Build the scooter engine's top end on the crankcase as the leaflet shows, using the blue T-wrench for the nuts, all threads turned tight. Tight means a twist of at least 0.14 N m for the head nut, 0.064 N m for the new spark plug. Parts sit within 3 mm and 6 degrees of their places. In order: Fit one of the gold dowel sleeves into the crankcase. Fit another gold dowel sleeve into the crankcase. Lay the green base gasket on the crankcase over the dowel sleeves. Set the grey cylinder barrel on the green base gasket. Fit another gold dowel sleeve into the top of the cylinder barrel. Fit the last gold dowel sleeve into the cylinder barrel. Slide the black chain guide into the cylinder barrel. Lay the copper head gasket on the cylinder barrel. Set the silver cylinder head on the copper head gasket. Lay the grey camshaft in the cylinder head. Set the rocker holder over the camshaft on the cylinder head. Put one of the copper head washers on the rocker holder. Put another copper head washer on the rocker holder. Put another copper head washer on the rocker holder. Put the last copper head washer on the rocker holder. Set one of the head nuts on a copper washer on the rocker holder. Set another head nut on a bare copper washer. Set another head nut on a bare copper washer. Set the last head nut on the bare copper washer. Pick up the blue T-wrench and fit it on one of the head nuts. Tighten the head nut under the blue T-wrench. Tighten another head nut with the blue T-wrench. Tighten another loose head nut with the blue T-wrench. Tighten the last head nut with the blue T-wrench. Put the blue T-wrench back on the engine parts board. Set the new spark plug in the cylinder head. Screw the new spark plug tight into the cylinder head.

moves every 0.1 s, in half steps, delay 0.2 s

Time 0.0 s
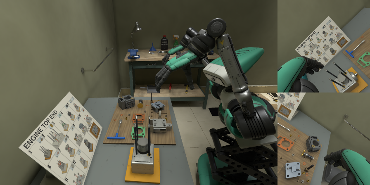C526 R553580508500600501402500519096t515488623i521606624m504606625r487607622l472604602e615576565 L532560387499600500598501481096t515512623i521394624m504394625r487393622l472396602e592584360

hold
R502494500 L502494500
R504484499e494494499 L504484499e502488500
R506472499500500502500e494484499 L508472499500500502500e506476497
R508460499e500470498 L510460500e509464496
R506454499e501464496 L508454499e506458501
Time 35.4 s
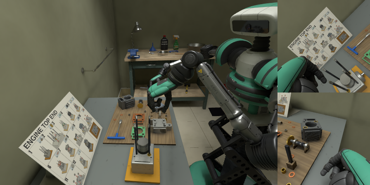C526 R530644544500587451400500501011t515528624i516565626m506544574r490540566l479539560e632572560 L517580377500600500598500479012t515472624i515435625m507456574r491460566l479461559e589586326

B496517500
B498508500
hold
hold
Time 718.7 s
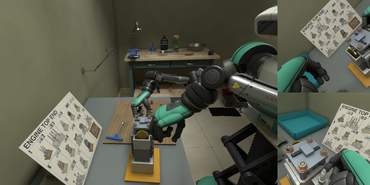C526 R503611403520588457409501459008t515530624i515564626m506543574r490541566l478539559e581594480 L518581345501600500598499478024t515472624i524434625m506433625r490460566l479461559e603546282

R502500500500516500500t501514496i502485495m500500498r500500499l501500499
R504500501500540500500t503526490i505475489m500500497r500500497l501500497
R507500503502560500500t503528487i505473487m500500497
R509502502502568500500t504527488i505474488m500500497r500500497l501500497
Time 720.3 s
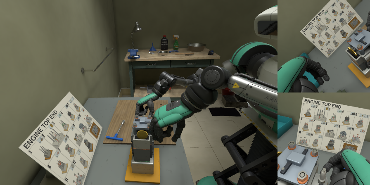C526 R503612403501589454400501500010t512530623i516566625m507543571r490540563l479539557e584597482 L518581345501600500598499478024t515472624i524434625m506433625r490460566l479461559e603546282

R495496497498452500500
R498496498496476503500
Rt501500500r500500501l500500501
hold
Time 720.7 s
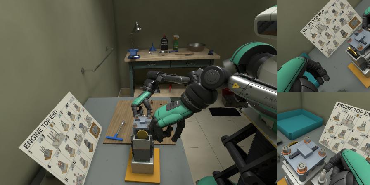C526 R502612402519588458408501461011t514528624i515566625m507543574r490540565l479539559e582594480 L518581345501600500598499478024t515472624i524434625m506433625r490460566l479461559e603546282

R500498500500500500500
hold
hold
R496490513 L501500506t500506500i500494500m500494500
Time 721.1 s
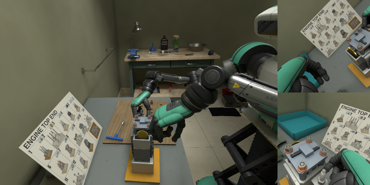C526 R502611402519588457408500460011t515528624i515566625m507543574r490540566l478539560e582594480 L518581345501600500598499478024t515472624i524434625m506433625r490460566l479461559e603546282

R491476526 L502498512500502502500t500512500i500488500m500489500
R488464533 Lt500516500i500484500m500485500
R486454535 Lt500517500i500483500m500483500
R489434537 Lt500518500i500483500m500483500
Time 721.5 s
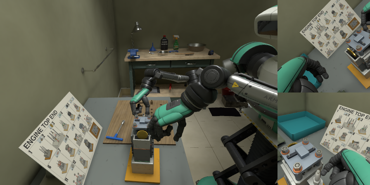C526 R501607407519588457408500460011t515528624i515566625m507543574r490540566l478539560e581592482 L518581346500600500597500477046t515483624i524422625m506422625r490460566l479461559e603546282

R494422542504502499500t500496500i500504500 Lt500518500i499486500m500483500
R511430559511506502500t500493500i500508500e501462536 Lt501517499i499488500m500483500
R529448576517508505500t500497500i500503500e519472557 Lt501511498i500492500
R543466586522510506500t500494500i500506500 Li500494500
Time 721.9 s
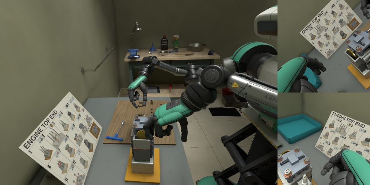C526 R500592417517590460407501463017t515524624i515569625m507543574r490540566l478539560e580584486 L518581346500600500597500477091t515507624i523402625m506400625r490460566l479461559e603546282

R547476589523512506500t500497500i500503500 Li500495499m500498500
R549484588523514506500t500492500i499508500 Li500497499
R549484588523514506500t500497500i499502500 L500500500
R549484588525512503500t500493500i500506500
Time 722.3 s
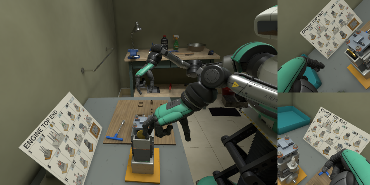C526 R508587436509596474404501472025t515519624i515576625m507543574r490540566l478539560e588581500 L518581346500600500597500477096t516512623i523395624m506394625r490460566l479461559e603546282

R547484587525512503500t500498500i500502500
R547484585523512506500t500493500i500507500
R544486579521512504500t500498500i500502500
R534488563519510503500t500493500i500506500
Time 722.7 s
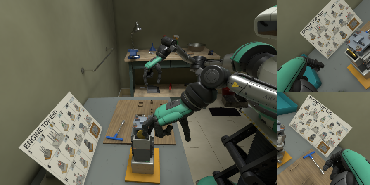C526 R517584454503599488402501480032t515514624i515580625m507543574r490540566l478539560e595579509 L518581346500600500597500477096t516512623i523394624m506394625r490460566l479461559e603546282

R525490544515506501500t500490500i500510500
R512496522t500485500i500515500
R503500507502502500500t501483500i501516499
Rt501486499i501512498
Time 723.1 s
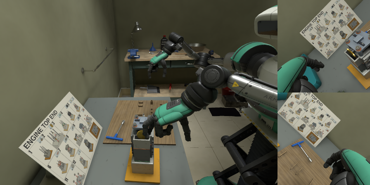C526 R524581467500600500401500486052t514501624i515593626m507543574r490540566l478539560e604575517 L518581346500600500597500477096t516512623i523394624m506394625r490460566l479461559e603546282

hold
hold
hold
hold
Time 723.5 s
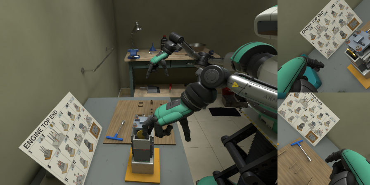C526 R524581467501600500401501487071t515488623i515605624m507543574r490540566l478539560e604575517 L518581346500600500597500477096t516512623i523394624m506394625r490460566l479461559e603546282

L500500498
hold
hold
hold
hold
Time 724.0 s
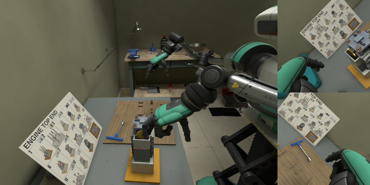C526 R523581467501600500401501487071t515488623i515605624m507543574r490540566l478539560e604575517 L518581346500600500597500477096t516512623i523394624m506394625r490460566l479461559e603546282

hold
hold
hold
hold
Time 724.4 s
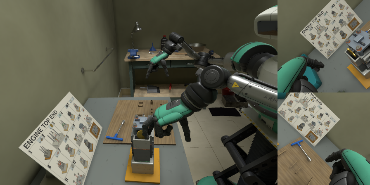C526 R524581467501600500401501487071t515488623i515605624m507543574r490540566l478539560e604575517 L518581346500600500597500477096t516512623i523394624m506394625r490460566l479461559e603546282

hold
hold
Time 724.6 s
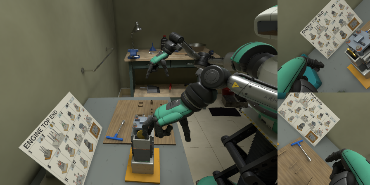C526 R524581467501600500401501487071t515488623i515605624m507543574r490540566l478539560e604575517 L518581346500600500597500477096t516512623i523394624m506394625r490460566l479461559e603546282

hold
hold
hold
hold
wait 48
done
